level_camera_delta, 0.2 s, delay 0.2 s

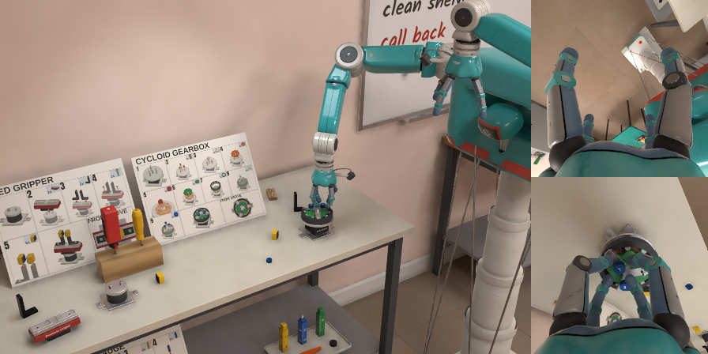R 179 1044 1861, 0 100 0, -84 0 -54, 28, tips 0 -21 123, 21 0 123, 0 21 123, -21 0 123. L 453 544 1433, 0 100 0, -53 0 85, 126, tips 0 73 123, 73 0 123, 0 -73 123, -73 0 123. Base. Camera 1151, -1 45 89, 100 1 0

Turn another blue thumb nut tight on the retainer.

R500504500500451500500i500500500m500500500r500500500 L500500500
